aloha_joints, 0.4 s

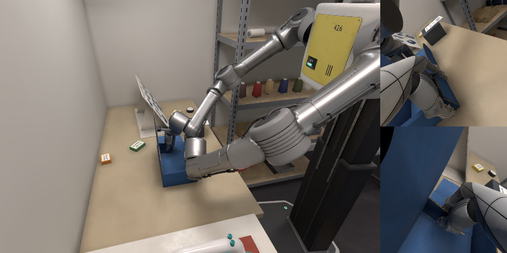R joints 50 18 -76 58 31 -84 146, 703 -169 35, 15 12 -98, 15 -98 -9, 0, tips 18 45 133, 25 60 137, 6 58 134, -11 48 130. L joints 60 29 -102 62 -43 24 98, 577 16 41, 1 0 -100, -6 100 0, 43, tips 12 -12 135, 27 -93 138, 5 -48 125, -12 -45 118. Torso joints 914. Base. Camera 643 725 700, -6 -86 -51, -100 7 0
[1.040, 0.512, -1.783, 1.083, -0.757, 0.426, 1.714, 0.41, 0.012, -0.012, 0.135, 0.027, -0.093, 0.138, 0.005, -0.048, 0.125, -0.012, -0.045, 0.118, 0.870, 0.307, -1.322, 1.007, 0.544, -1.460, 2.542, 0.00, 0.018, 0.045, 0.133, 0.025, 0.060, 0.137, 0.006, 0.058, 0.134, -0.011, 0.048, 0.130, 0.914, 0.000, 0.000, 0.000]

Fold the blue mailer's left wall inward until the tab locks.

[1.041, 0.510, -1.786, 1.080, -0.756, 0.427, 1.718, 0.22, 0.016, -0.036, 0.134, 0.026, -0.093, 0.138, 0.005, -0.046, 0.124, -0.012, -0.045, 0.119, 0.868, 0.302, -1.324, 0.996, 0.548, -1.451, 2.537, 0.00, 0.026, 0.067, 0.123, 0.022, 0.043, 0.131, 0.005, 0.049, 0.129, -0.011, 0.048, 0.130, 0.913, 0.000, 0.000, 0.000]
